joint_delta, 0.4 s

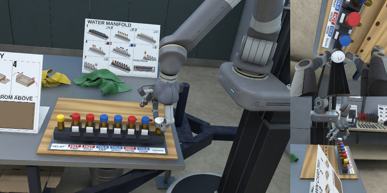R joints -58 28 -40 126 14 41 69, 453 145 116, 1 -6 -100, 20 -98 6, 47, tips 0 -38 176, 30 109 169, 0 33 178, -30 115 165. Torso joints 836. Camera 699 988 707, -18 -85 -49, -98 15 10

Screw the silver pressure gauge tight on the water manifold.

R584459599522439442217494t500502500i500516487m500497500r500509492
